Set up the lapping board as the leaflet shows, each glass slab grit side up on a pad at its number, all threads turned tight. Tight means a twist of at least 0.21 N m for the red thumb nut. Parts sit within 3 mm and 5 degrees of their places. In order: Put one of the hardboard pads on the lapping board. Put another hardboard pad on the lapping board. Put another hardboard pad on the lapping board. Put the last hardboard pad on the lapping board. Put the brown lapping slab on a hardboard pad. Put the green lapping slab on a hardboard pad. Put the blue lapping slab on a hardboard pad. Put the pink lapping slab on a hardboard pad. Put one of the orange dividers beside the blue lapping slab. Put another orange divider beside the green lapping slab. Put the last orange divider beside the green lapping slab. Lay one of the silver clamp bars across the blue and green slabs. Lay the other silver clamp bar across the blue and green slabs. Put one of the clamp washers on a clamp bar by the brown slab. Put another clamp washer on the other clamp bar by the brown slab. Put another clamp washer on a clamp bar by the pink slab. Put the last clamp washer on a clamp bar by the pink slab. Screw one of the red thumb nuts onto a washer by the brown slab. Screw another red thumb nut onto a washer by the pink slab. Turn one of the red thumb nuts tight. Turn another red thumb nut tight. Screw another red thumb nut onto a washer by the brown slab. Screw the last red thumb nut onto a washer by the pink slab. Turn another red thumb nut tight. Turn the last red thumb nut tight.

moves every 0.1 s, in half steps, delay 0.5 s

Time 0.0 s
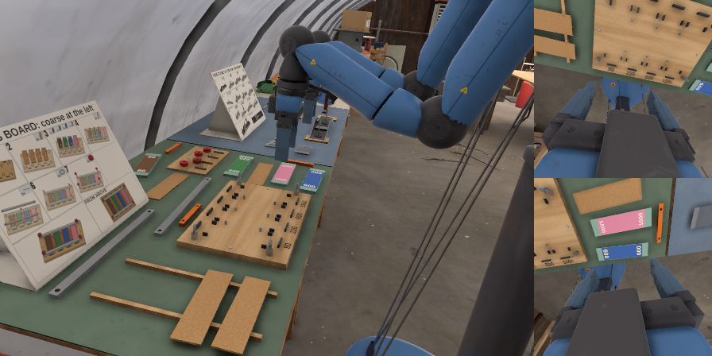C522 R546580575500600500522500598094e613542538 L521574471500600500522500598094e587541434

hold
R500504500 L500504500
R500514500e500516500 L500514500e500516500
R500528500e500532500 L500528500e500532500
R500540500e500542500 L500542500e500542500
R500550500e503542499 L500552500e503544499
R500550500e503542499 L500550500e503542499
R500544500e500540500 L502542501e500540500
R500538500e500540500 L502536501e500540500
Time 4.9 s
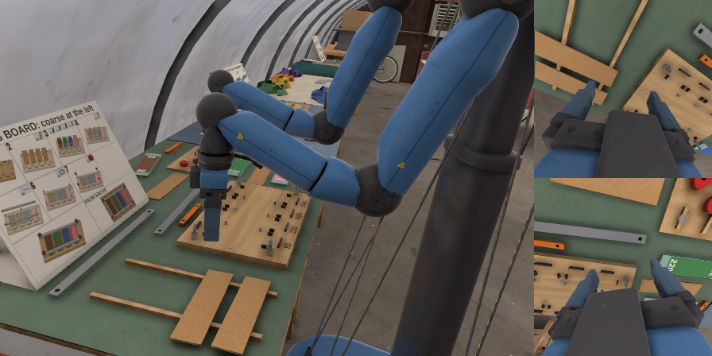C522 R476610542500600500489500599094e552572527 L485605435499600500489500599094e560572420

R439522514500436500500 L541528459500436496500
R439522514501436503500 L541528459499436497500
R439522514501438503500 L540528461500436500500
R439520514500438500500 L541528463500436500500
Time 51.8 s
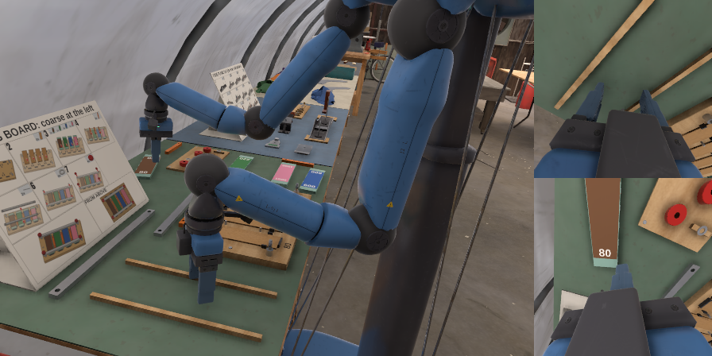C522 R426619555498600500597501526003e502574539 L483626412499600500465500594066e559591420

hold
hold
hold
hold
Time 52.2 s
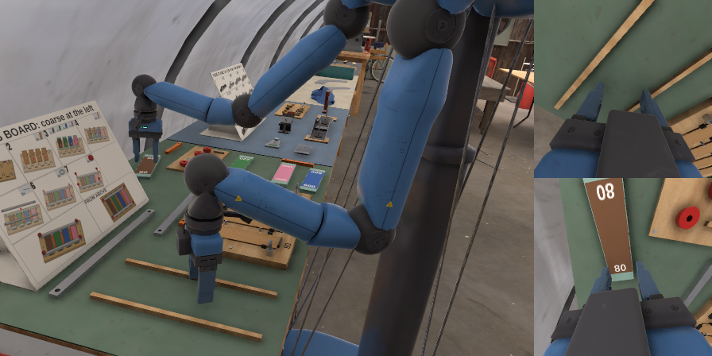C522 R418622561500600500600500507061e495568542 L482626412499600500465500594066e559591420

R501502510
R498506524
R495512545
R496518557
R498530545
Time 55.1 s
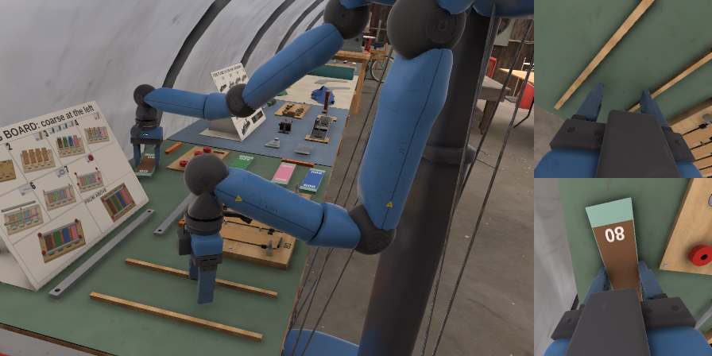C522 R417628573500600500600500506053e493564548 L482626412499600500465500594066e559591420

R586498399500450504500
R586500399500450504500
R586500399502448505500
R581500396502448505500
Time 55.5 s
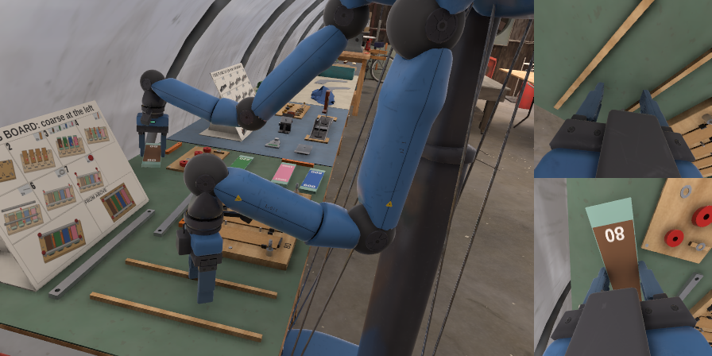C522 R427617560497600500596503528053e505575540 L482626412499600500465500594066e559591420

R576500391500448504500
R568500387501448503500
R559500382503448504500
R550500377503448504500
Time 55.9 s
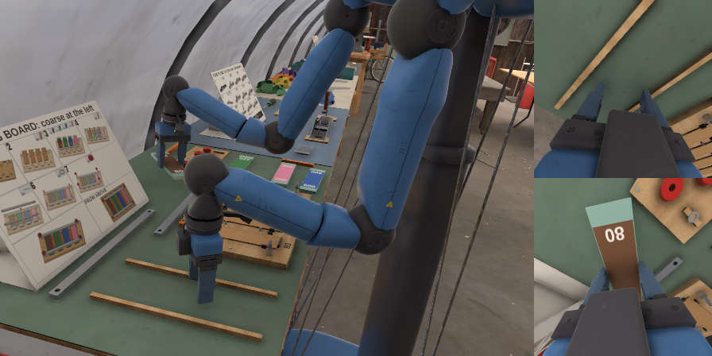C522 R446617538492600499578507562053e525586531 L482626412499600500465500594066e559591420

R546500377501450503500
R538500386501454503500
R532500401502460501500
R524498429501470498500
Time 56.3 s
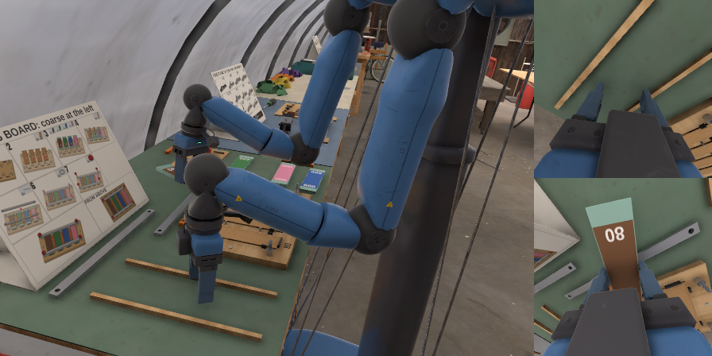C522 R461617514490599498548507587053e540590526 L482626412499600500465500594066e559591420

R515498456501482498500
R506498481500492500500
R501498494
hold
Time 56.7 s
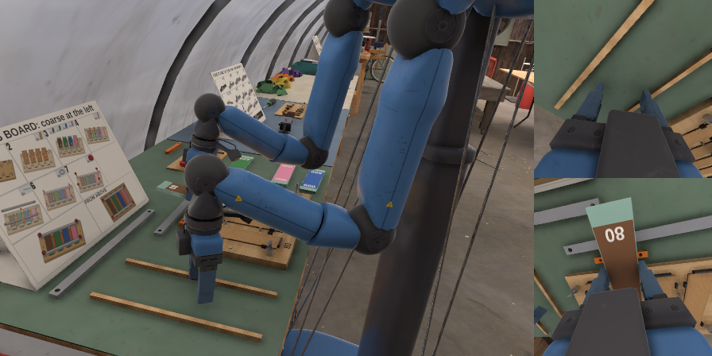C522 R469618490489599496516506599053e543590522 L482626412499600500465500594066e559591420

hold
B499502498
B495508494
B490517489
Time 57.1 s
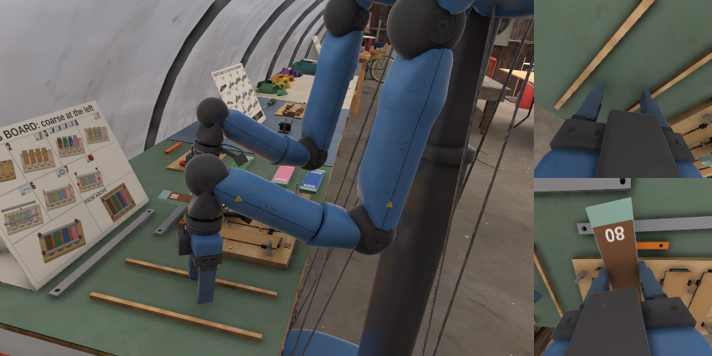C522 R471618484490599496508505600053e542590521 L482626412499600500465500594066e559591420

B485525483
B481532478
B478537475
B476540473
B477539472
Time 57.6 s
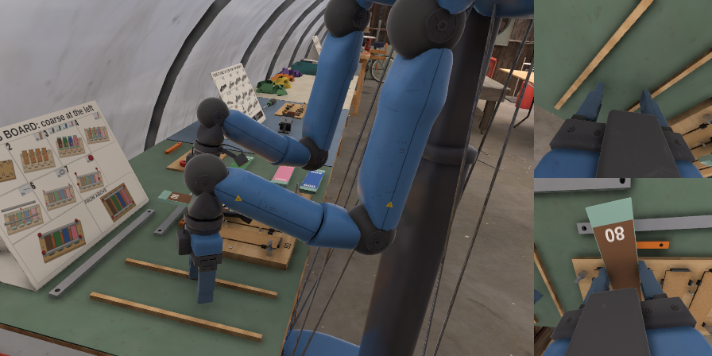C522 R473618483490599495509506599053e546590519 L483626412499600499466500594066e561591417

B478537473
B481533477
B484527481
B488520486
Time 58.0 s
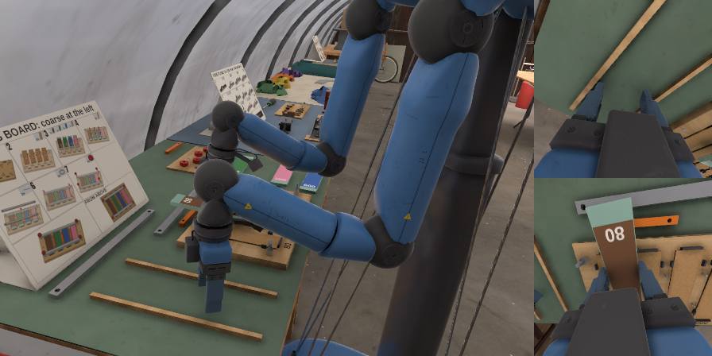C522 R484617476489599496516505599053e560590506 L489626404499600500472500596066e567591404

B493511492
hold
hold
hold
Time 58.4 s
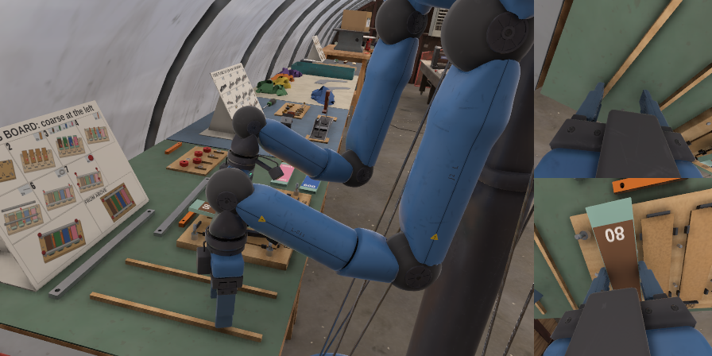C522 R495617469489599497523505597053e572590494 L494626396498600500480500598066e572591391

hold
hold
hold
R500488500e500490500 L500490500e500492500
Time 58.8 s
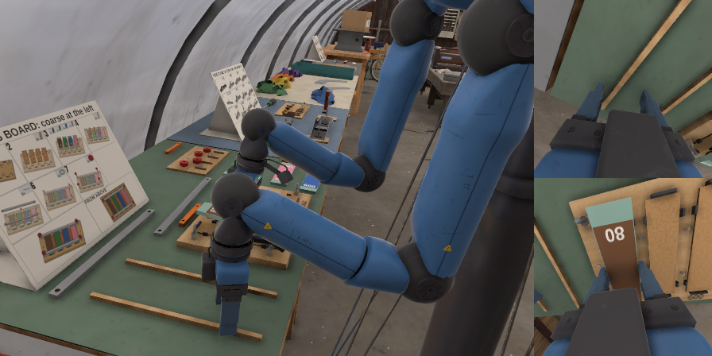C522 R497617466489599498525505597053e574590491 L496626394498600500482499598066e572591388

R499474502e500476500 L499476502e500476500
R499464502e500464500 L499466502e500464500
R502466501e500466500 L502466501e500466500
R503476499e500478500 L503476499e500476500
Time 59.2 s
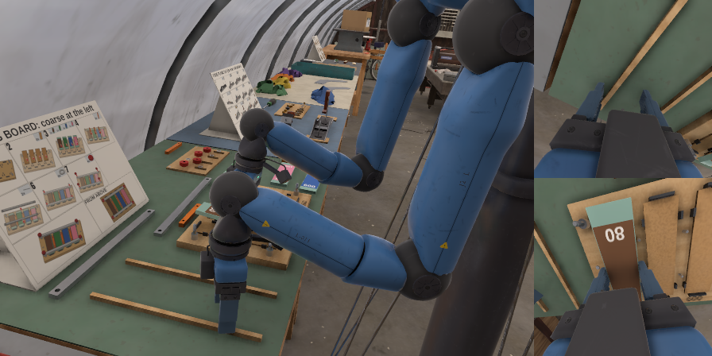C522 R497618467489599497525505597053e574590491 L495626395499600500482500598066e572591388

hold
hold
hold
hold
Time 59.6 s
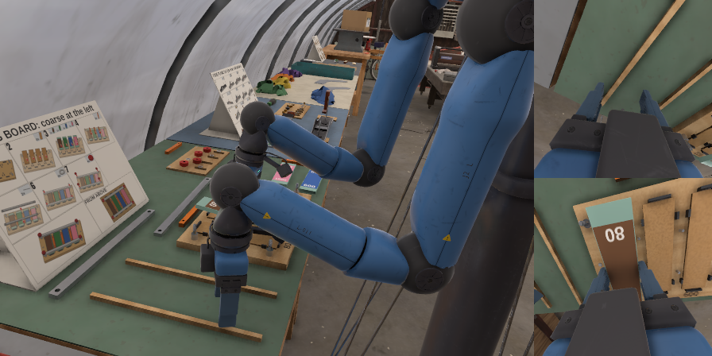C522 R497612467489599497525505597053e574584491 L495621395499600500482500598066e572584388

hold
R501506498502500497500
R502518497502500492500
R502534497502500488500
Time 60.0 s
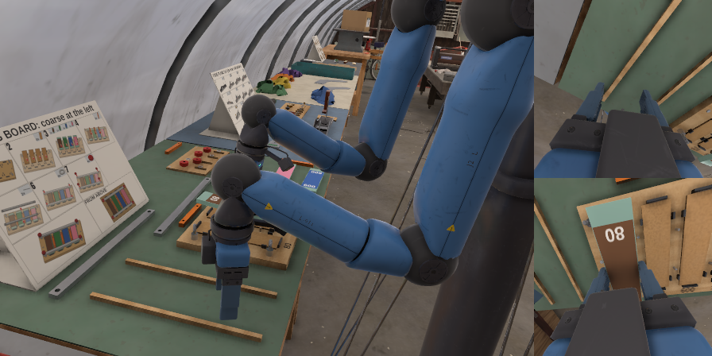C522 R497610467489599497525505597053e574583491 L496619395499600500482500598066e572583388

R502542497503498486500
R501534498 L500500500
R501522498502500497500
R500516500
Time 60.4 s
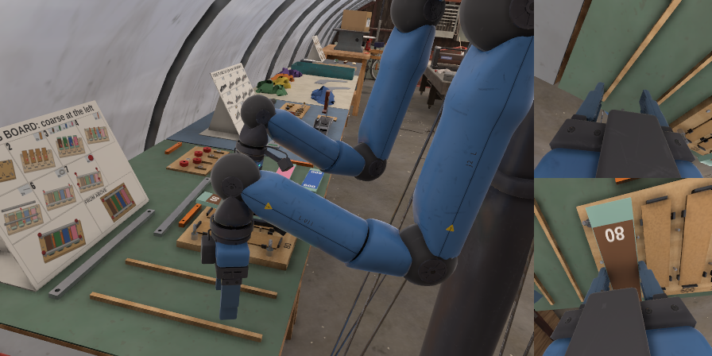C522 R497612467491600498525504597053e573582491 L496619395499600500482500598066e572583388

R500512500
R500510500
R500510500
hold
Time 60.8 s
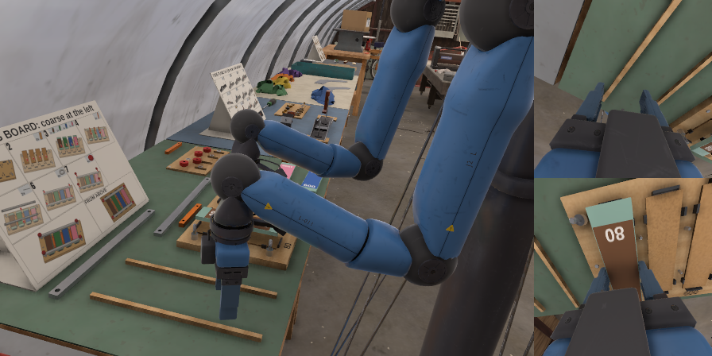C522 R497620466499600500525500597053e571582490 L495619395499600500482500598066e572583388

hold
hold
hold
hold
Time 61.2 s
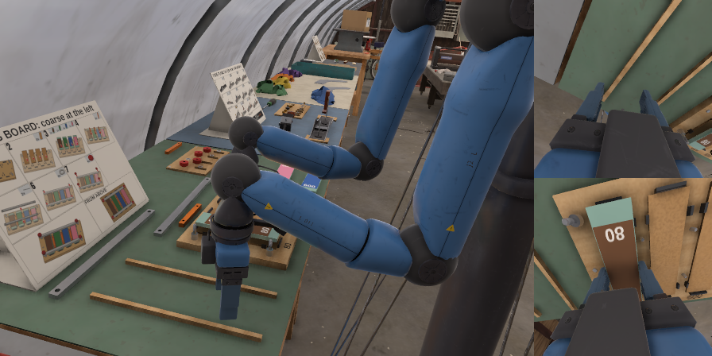C522 R497623466499600501525500597053e572582490 L495619395499600500482500598066e572583388

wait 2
R500502500
R500506500
R502508501
R501506498497500501500
R501506498
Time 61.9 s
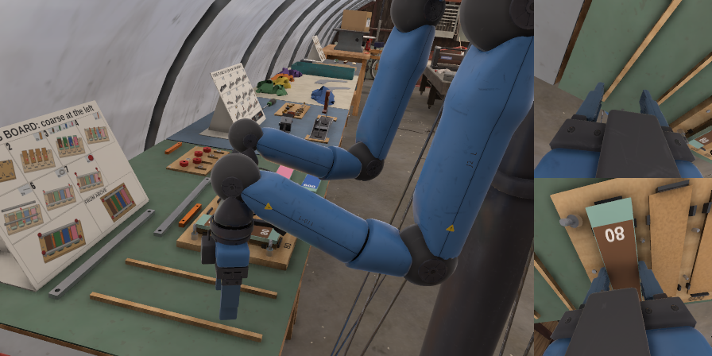C522 R497624466499600501525500597053e572582490 L495619395499600500482500598066e572583388

R502504501500500500500
hold
R500500500
hold
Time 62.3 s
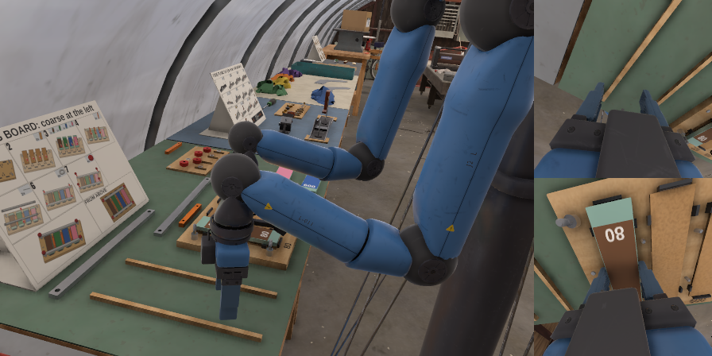C522 R497625466499600500525500597053e572582491 L495619395499600500482500598066e572583388

hold
R500502500500500500513
hold
hold
hold
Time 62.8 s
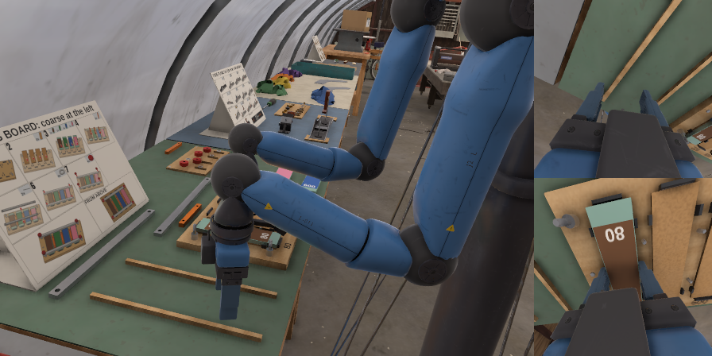C522 R497626466499600500525500597053e572582491 L495619395499600500482500598066e572583388

hold
hold
hold
hold
R500486500
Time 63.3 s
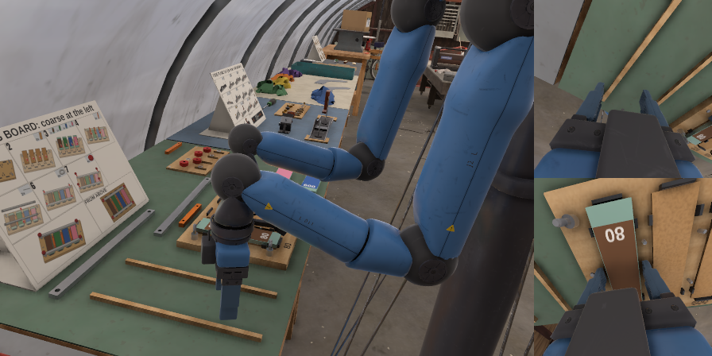C522 R497627466500600500525500597066e572582491 L495619395499600500482500598066e572583388

R500474504500502500504
R498466529500510500500
R495468559500522500500
R493480590500536500500
R492494612500546500500
R492500621500548500500
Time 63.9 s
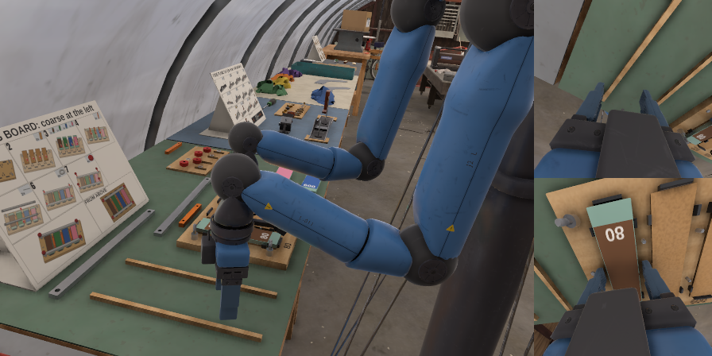C522 R497624467499600500526500597066e572582491 L495619395499600500482500598066e572583388

R491500623500548500500
R491500623500550500500
R489500622503550499500
R489500622503548499500
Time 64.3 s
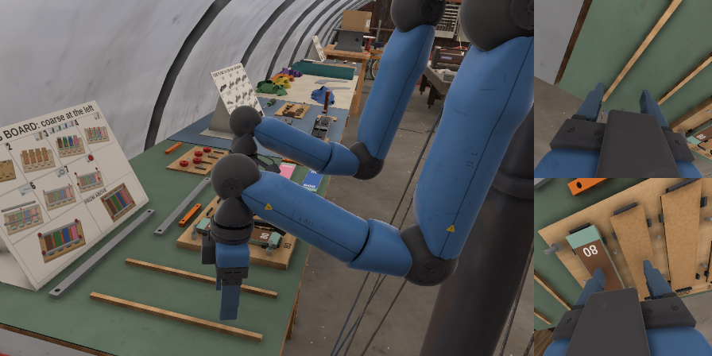C522 R496619485499600500549501587070e573583494 L495619395499600500482500598066e572583388

R488500624502548501500 L500500500
R490500625502550501500
R491500623501550498500
R491500623501548498500
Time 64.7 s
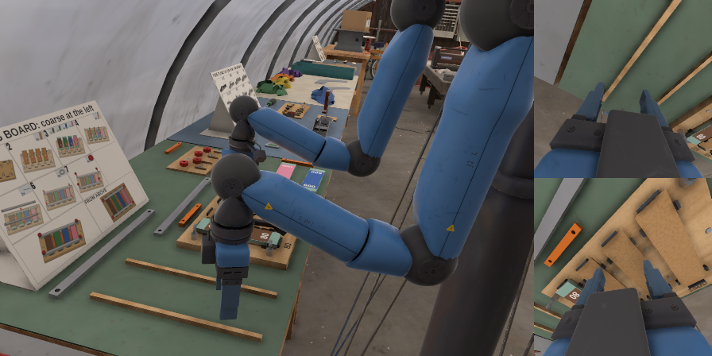C522 R494619511500600499577501564070e570582498 L495619395499600500482500598066e572583388

R490500625503548499500
R490500625502548501500
R490498620502548501500
R490498609503544499500
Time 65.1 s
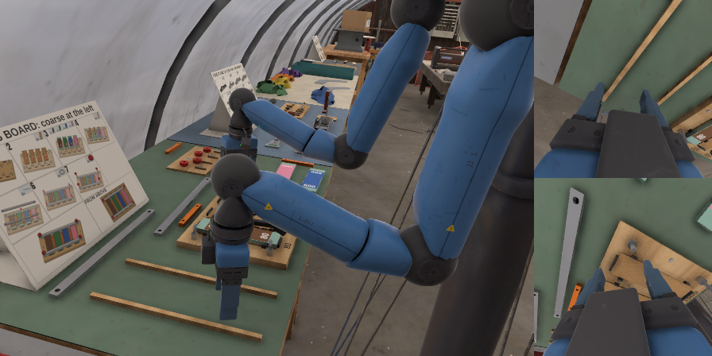C522 R492620538500600499595501531070e563580506 L495619395499600500482500598066e572583388

R492500592503536499500
R496508557500522500500
R497516526502510501500
R498512508502504501500
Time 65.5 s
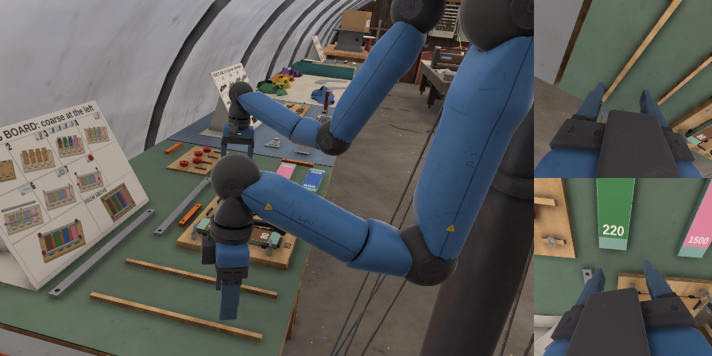C522 R490620565500600499600500495070e554574519 L495619395499600500482500598066e572583388

hold
hold
hold
hold
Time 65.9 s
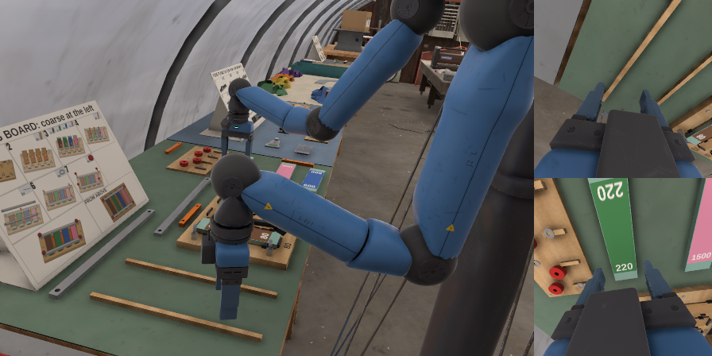C522 R489622579500600499597500477070e550569527 L495619395499600500482500598066e572583388

R504502509
R506504522
R511508543
R516516554
R512530544
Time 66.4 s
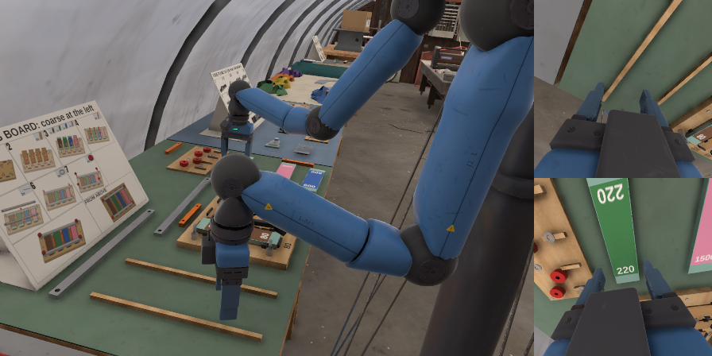C522 R489622579500600499597500476070e550569527 L495619395499600500482500598066e572583388

R506538522
R503530506
R502518501
R501508498
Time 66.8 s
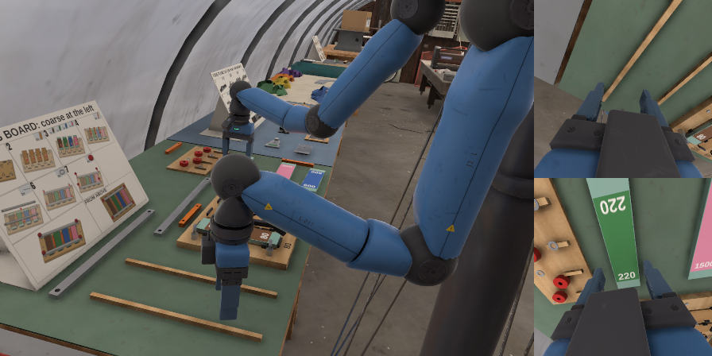C522 R491624585500600499597500477070e549567532 L495619395499600500482500598066e572583388

hold
hold
R500500500500500500460
R500500500500500500460
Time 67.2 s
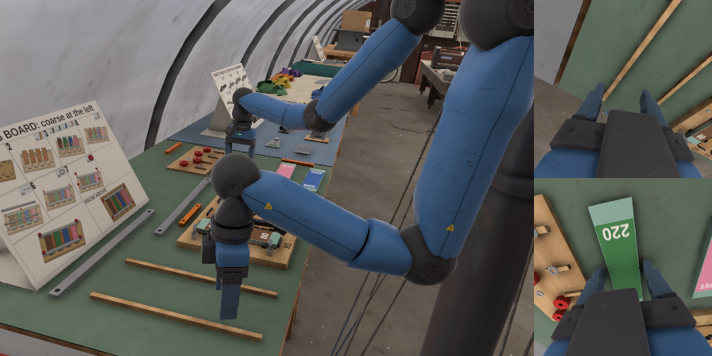C522 R492631590500600499597500477070e548566534 L495619395499600500482500598066e572583388

R500500500500500500460
hold
hold
R500498500500500500460
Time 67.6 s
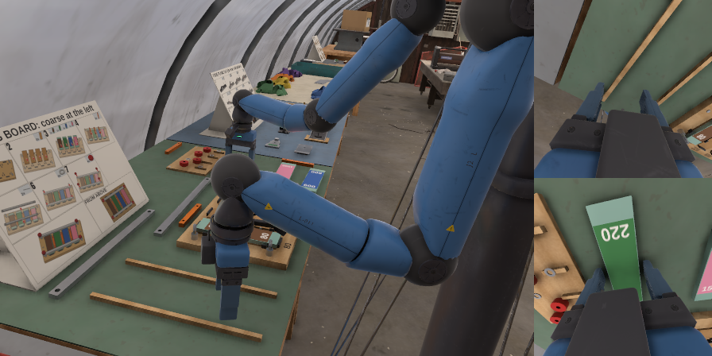C522 R492631590500600499597500477070e548566534 L495619395499600500482500598066e572583388

R500498500502500501490
R500498500502500501490
R500500500500500500490
hold
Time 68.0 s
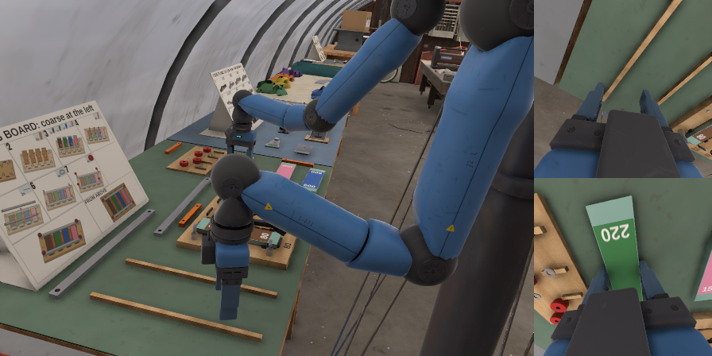C522 R492632590500600499597500477054e548566534 L495619395499600500482500598066e572583388

hold
hold
hold
R500486500
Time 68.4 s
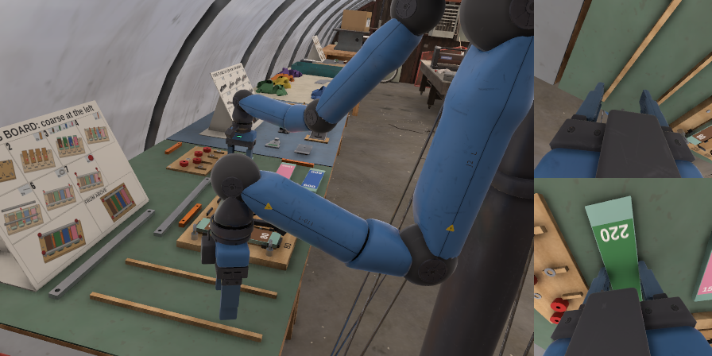C522 R492632590500600499597500477053e548566534 L495619395499600500482500598066e572583388

R501470498
R501444489500496500500
R503426474500490500500
R506434439500474500500
R510454403500458500500
R512476383502450501500
